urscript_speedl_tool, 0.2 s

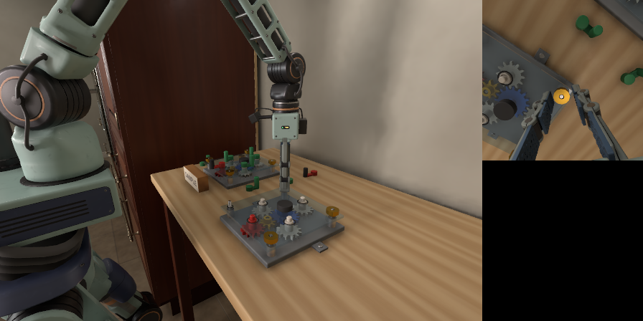R 106 268 609, 0 100 -1, 17 1 99, 35. Base. Camera 332, -1 32 95, 100 4 0

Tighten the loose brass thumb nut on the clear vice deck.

speedl(in_tool([0.000, 0.000, 0.000, -0.01, 0.00, -1.51]), a=5)
rq_move(190)
set_base([0.000, 0.000, 0.00])
